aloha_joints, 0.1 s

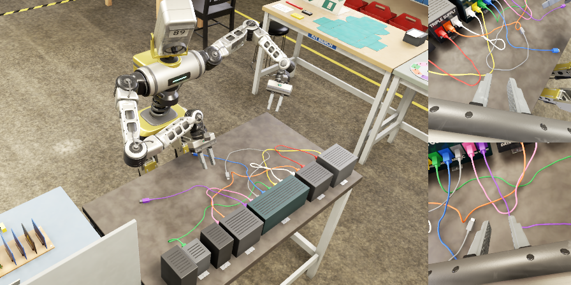R joints 68 29 -84 127 39 -101 92, 402 -65 111, 54 -1 -84, -2 -100 0, 33. L joints 48 105 -56 113 135 -58 -68, 359 359 194, 30 -59 -75, -89 -45 -1, 29. Torso joints 447. Base. Camera 1287 -929 1289, -54 54 -65, 66 75 8
[0.839, 1.828, -0.982, 1.968, 2.356, -1.006, -1.181, 0.26, 1.195, 0.502, -1.465, 2.224, 0.683, -1.759, 1.609, 0.30, 0.447, 0.000, 0.000, 0.000]

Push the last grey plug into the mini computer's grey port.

[0.903, 1.896, -1.063, 1.809, 2.513, -1.268, -1.511, 0.26, 1.213, 0.223, -1.546, 2.019, 0.716, -1.868, 1.875, 0.30, 0.447, 0.000, 0.000, 0.000]
